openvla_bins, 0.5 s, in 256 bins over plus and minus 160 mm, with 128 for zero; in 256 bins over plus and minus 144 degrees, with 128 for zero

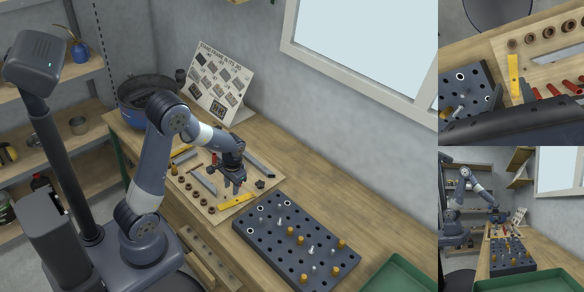R 47 161 1359, 0 73 68, -63 -53 57, 37. Base. Camera 1169, 1 -73 -68

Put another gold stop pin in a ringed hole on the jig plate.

52 91 168 128 128 128 85 128 128 128
